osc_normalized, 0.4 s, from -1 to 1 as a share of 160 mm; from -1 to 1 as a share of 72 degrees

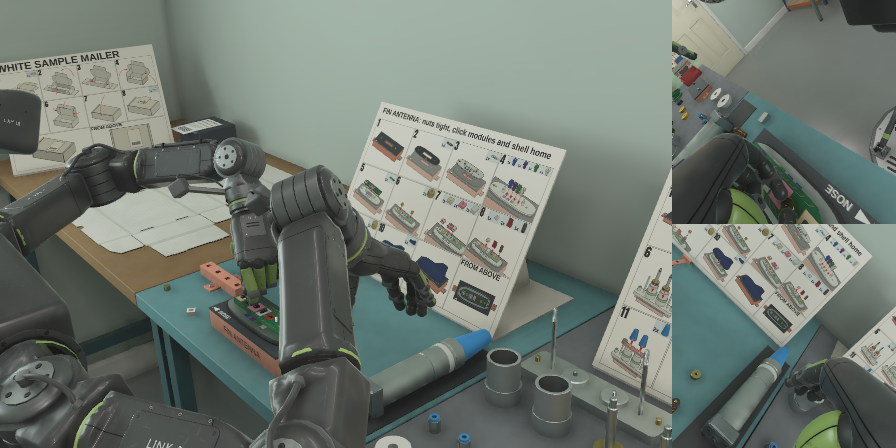R 410 -274 152, 0 1 -100, 98 18 1, 96, tips 15 -12 123, 21 106 124, 4 106 125, -13 107 122, -28 104 102. L 412 35 55, -3 1 -100, 35 94 0, 3, tips 18 -33 107, 18 -57 109, 6 -45 63, -10 -43 56, -22 -42 51. Base. Camera -93 -928 641, 53 75 -40, 80 -59 -6

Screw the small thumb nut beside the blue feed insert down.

[0.000, -0.003, -0.001, 0.000, 0.000, 0.000, -1.00, 0.000, 0.000, 0.000, 0.000, 0.000, 0.000, 0.000, 0.000, 0.000, 0.000, 0.000, 0.000, 0.000, 0.000, 0.000, -0.014, -0.007, 0.001, -0.021, 0.005, -0.602, 0.99, 0.000, 0.000, 0.000, 0.000, 0.000, 0.000, 0.000, 0.000, 0.000, 0.000, 0.000, 0.000, 0.000, 0.000, 0.000, 0.000, 0.000, 0.000]
